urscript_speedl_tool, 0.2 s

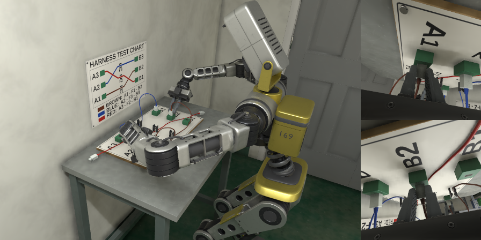R -2 690 1350, -35 70 -62, 88 1 -48, 17. L -74 690 1023, 34 70 63, -88 1 47, 17. Base. Camera 746, 3 48 88, 100 -6 0

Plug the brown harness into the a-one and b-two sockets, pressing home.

speedl(in_tool([-0.013, -0.004, -0.008, 0.00, 0.00, 0.00]), a=5) # right
rq_move(255) # right
speedl(in_tool([-0.011, 0.000, -0.010, 0.00, 0.00, 0.00]), a=5) # left
rq_move(255) # left
set_base([0.000, 0.000, 0.00])
